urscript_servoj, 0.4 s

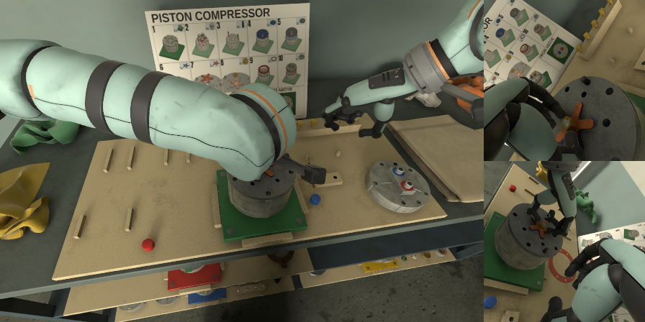R joints 96 87 -65 116 138 -69 -2, 474 -184 199, 0 0 -100, 34 94 1, 18, tips 14 18 90, 14 61 91, 5 37 63. L joints 112 38 -78 119 97 -105 131, 453 -39 136, 0 0 -100, -98 17 0, 10, tips 14 -23 90, 15 -56 91, 6 -37 62. Torso joints 156. Base. Head -1 37. Camera 206 -3 461, 63 -1 -78, -2 -100 0
servoj([1.6831, 1.5229, -1.1397, 2.0270, 2.4061, -1.2054, -0.0346]) # right
rq_move(197) # right
set_thumb([0.014, 0.018, 0.090]) # right
set_index([0.014, 0.061, 0.091]) # right
set_middle([0.005, 0.037, 0.063]) # right
servoj([1.9570, 0.6552, -1.3638, 2.0695, 1.6854, -1.8365, 2.2842]) # left
rq_move(222) # left
set_thumb([0.014, -0.023, 0.090]) # left
set_index([0.015, -0.056, 0.091]) # left
set_middle([0.006, -0.037, 0.062]) # left
set_torso([0.156])
set_base([0.000, 0.000, 0.0000])
set_head([-0.0167, 0.6456])

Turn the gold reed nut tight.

servoj([1.9569, 0.6492, -1.3621, 2.0567, 1.6844, -1.8347, 2.2767]) # left
rq_move(239) # left
set_thumb([0.015, -0.027, 0.090]) # left
set_index([0.016, -0.051, 0.091]) # left
